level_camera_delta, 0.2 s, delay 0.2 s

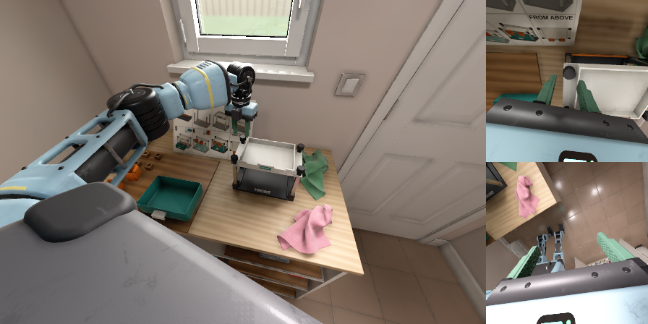R 381 125 27, 0 100 1, 89 1 -46, 110. L -7 368 551, 0 100 0, 91 0 -42, 41. Base. Head 27 44. Camera 583, 0 70 72, 100 0 0

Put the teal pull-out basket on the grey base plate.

R499500499 L438496444501495499510 B500500500
